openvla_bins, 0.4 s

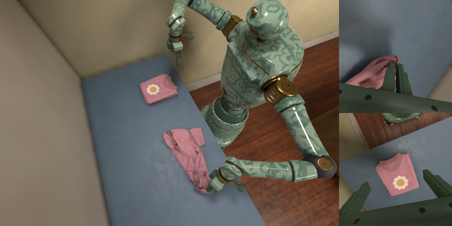R 34 -325 922, 2 46 89, 27 85 -45, 110. L 197 374 787, -33 71 62, -64 31 -70, 5. Base. Camera 971, -2 -46 -89

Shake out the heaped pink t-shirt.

128 128 128 128 128 128 255 144 166 128 138 134 120 15 128 128 128
